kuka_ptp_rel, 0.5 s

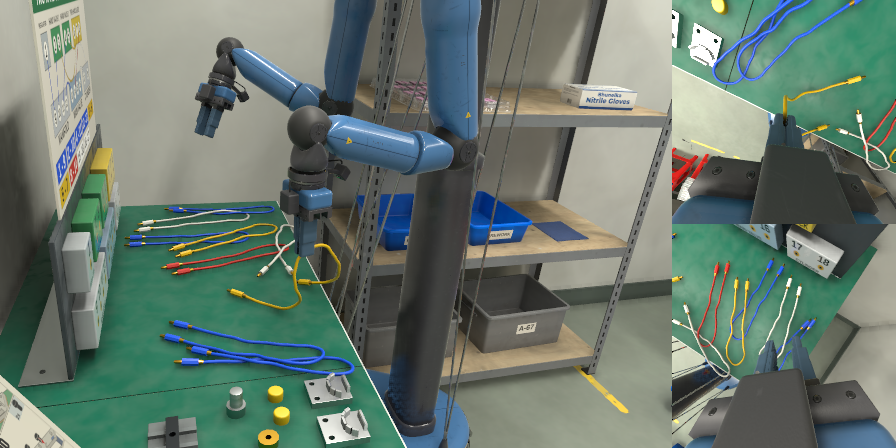R joints 34 -1 117 27 -107 -66, 431 -335 239, 34 30 -89, 67 -75 0, 24. L joints 11 -21 126 -1 -106 8, 295 260 170, -1 2 -100, 32 -95 -2, 5. Torso joints 833. Base. Camera 528 1147 613, -29 -87 -39, -96 28 7

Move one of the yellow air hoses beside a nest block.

L: PTP_REL {A1 20.59, A2 7.26, A3 -18.72, A4 3.18, A5 3.06, A6 -18.24}
L: GRIP(0.0)
